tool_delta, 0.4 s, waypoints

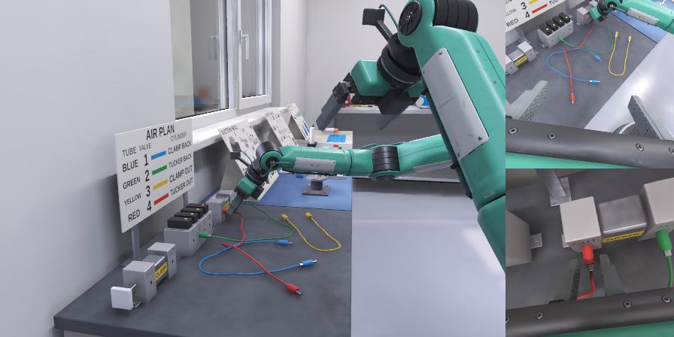R -67 384 1187, -55 82 15, 27 1 96, 28. L 170 65 674, -30 65 70, 93 4 36, 110. Camera 430, 0 21 98, 100 1 0

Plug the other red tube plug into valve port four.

R499499478501499499500 L500499500
